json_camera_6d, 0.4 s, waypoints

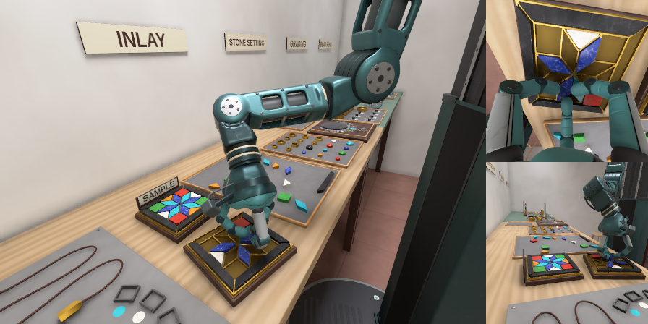R 18 150 461, 7 91 40, -32 -36 88, 19, tips 0 -21 137, 14 8 136, -14 8 136. Base. Camera 352, -5 -91 -41
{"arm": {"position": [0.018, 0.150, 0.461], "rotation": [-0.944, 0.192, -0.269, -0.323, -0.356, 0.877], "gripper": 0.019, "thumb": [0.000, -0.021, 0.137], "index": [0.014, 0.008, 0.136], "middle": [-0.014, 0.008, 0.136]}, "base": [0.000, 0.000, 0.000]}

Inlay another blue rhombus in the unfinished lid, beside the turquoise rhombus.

{"arm": {"position": [0.018, 0.150, 0.461], "rotation": [-0.944, 0.193, -0.269, -0.322, -0.357, 0.877], "gripper": 0.021, "thumb": [0.000, -0.023, 0.137], "index": [0.015, 0.009, 0.136], "middle": [-0.015, 0.009, 0.135]}, "base": [0.000, 0.000, 0.000]}
